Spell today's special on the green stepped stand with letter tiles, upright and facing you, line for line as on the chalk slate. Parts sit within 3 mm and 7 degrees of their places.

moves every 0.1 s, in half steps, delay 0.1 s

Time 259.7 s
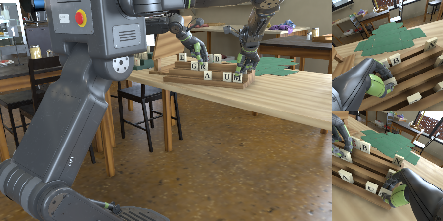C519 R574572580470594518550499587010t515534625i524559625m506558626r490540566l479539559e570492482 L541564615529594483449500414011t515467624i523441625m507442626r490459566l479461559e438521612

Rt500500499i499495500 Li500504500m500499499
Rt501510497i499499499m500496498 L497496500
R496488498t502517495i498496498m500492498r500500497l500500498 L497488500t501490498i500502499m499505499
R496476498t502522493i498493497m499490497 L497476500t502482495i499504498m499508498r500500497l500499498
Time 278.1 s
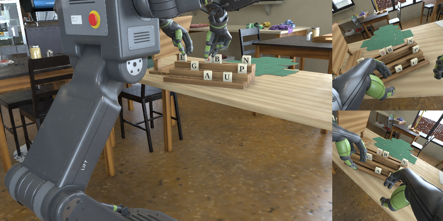C519 R540547554471594518552500586031t515524625i524569625m507569625r490540566l479539560e580481460 L520547585530594482449500414030t515476625i523431625m506431626r490460566l479461560e431518613

hold
hold
hold
R515498516 L508498506
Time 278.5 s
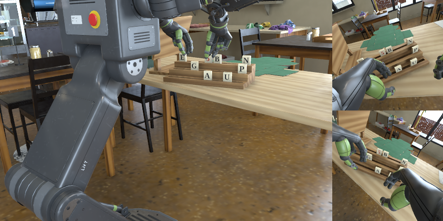C519 R540547554471594518552500586031t515524625i524569625m507569625r490540566l479539560e580481460 L520546585529594482449500414030t515476625i523431625m506431626r490460566l479461560e431518613

R534498534 L524498514
R552498550 L535500520
R563498559 L542502524
R567500563e499486542 L546502526
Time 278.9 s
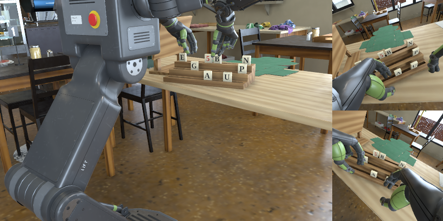C519 R549547563471594518552500586031t515524625i524569625m507569625r490540566l479539560e580480464 L526547588529594482449500414030t515476625i523431625m506431626r490460566l479461560e434518612

R567500563500498500500 L544504524
R566498562 L542510524
R566500562 L540514523501500499500
R566504562 L539520521
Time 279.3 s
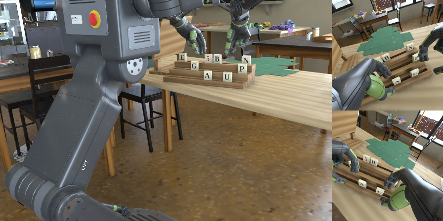C519 R565547577470594517551501586031t515524625i524569625m507569625r490540566l479539560e580478473 L537549594529594482449500414030t515476625i523431625m506431626r490460566l479461560e440518611

R566506562 L533526518
R559514554501500499500 L524534514e513508493
R547520544 L512536508
R525522523e496524531 L503528503
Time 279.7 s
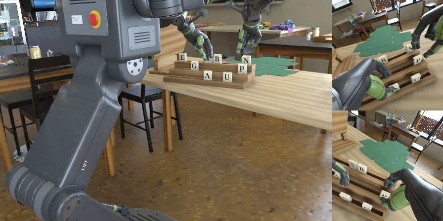C519 R579550590470594517551500586031t515524625i524569625m507569625r490540566l479539560e579482485 L544556598529594482449500414030t515476625i523431625m506431626r490460566l479461560e444520609

R505518506e498512515 L499520499
R499510499e498502507 L496510498
R499502499500500500500
hold
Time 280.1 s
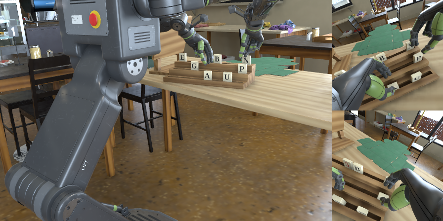C519 R581554592470594517551500586031t515524625i524569625m507569625r490540566l479539560e578485489 L544560598530594483449500414030t515476625i523431625m506431626r490460566l479461560e444522608

hold
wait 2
R496496498
L499498501
hold
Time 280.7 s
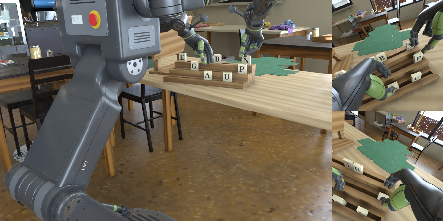C519 R581554592470594517551500586031t515524625i524569625m507569625r490540566l479539560e578485489 L544560598530594483449500414030t515476625i523431625m506431626r490460566l479461560e444522608

R497498500
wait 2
R499518499t500506500i500496500m500495500 L497516497t500494500i500504501m500506500
R500536500 L497534494
R500542500t500506500i500495500m500495500 L499542496t500494499i500504500m500506499
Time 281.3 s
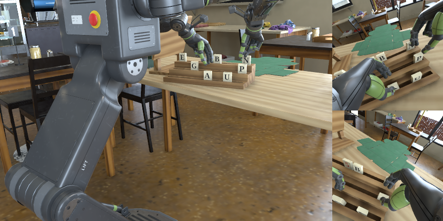C519 R581555592470594518551500586029t515525625i524569625m507568625r490540566l479539560e578486489 L544561598530594483449500414029t515475625i524431625m506432626r490460566l479461560e444523608

R499536499t500505500i500495500m500495500 L499536499t500495500i500507500m500506500
R497528497t500505500i500495500m500495500 L497528500t500496500i500507500m500506500
R496518498t500505500i500495500m500495500 L497518500t500497500i500506500m500505500
R497508500t500505500i500495500m500494500 L497508500t500495500i500507500m500506500
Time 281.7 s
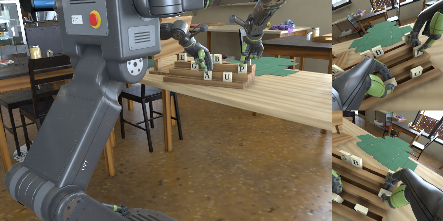C519 R581564592470594517551500586015t515532625i524562625m507562626r490540566l479539560e578490491 L544570597530594482449500414014t515468625i524439626m506440626r490460566l479461560e443528606

Rt500505500i500495500m500494500 Lt500495500i500507500m500501500
Rt500501499i499495500m499500499 Lt500499499i500504499m500501499
Rt500507498i499498499m499497498 Lt501492497i499504497m499504497r500500499l500500499
Rt501514495i498496498m499494497r500501498l500500498 Lt501485494i498506496m499508496r500500497l500500497
